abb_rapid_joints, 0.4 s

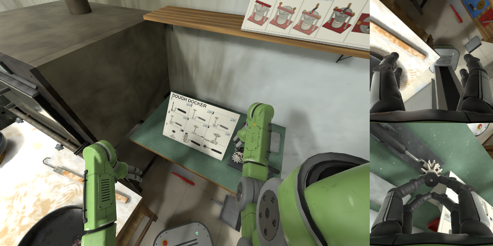R joints 31 -25 84 48 129 136 9, 418 -404 149, 0 0 -100, 3 100 0, 23, tips 19 -19 146, 18 20 147, -18 6 142, -18 -6 142. L joints 1 -46 83 70 128 137 -142, 394 201 129, 0 0 -100, 0 -100 0, 126, tips 18 74 147, 18 -74 147, -18 -74 147, -18 74 147. Torso joints 828. Base. Camera 107 -19 811, 62 -15 -77, -24 -97 0
T_ROB_R: MoveAbsJ [31.5,-24.9,84.1,47.9,128.8,136.3,9.2], vmax, fine, tool0;
T_ROB_R: g_MoveTo 23.0;
T_ROB_R: Set_thumb [18.6,-18.7,146.5];
T_ROB_R: Set_index [18.4,20.3,146.6];
T_ROB_R: Set_middle [-18.4,5.6,142.0];
T_ROB_R: Set_ring [-18.4,-5.7,141.9];
T_ROB_L: MoveAbsJ [0.7,-45.6,83.1,69.8,128.4,136.8,-142.3], vmax, fine, tool0;
T_ROB_L: g_MoveTo 126.1;
T_ROB_L: Set_thumb [18.4,74.0,146.6];
T_ROB_L: Set_index [18.4,-74.1,146.5];
T_ROB_L: Set_middle [-18.4,-74.1,146.5];
T_ROB_L: Set_ring [-18.4,74.1,146.5];
Set_torso [828.0];
Set_base [0.0,0.0,0.0];

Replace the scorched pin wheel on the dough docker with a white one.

T_ROB_R: MoveAbsJ [30.3,-28.4,85.4,50.8,127.8,137.7,-42.4], vmax, fine, tool0;
T_ROB_R: g_MoveTo 7.9;
T_ROB_R: Set_thumb [18.6,-5.2,141.4];
T_ROB_R: Set_index [18.4,0.4,139.1];
T_ROB_R: Set_middle [-18.4,1.2,140.0];
T_ROB_R: Set_ring [-18.4,-2.3,140.4];
T_ROB_L: MoveAbsJ [0.6,-45.9,83.6,69.8,128.1,137.2,-142.6], vmax, fine, tool0;
Set_torso [825.7];
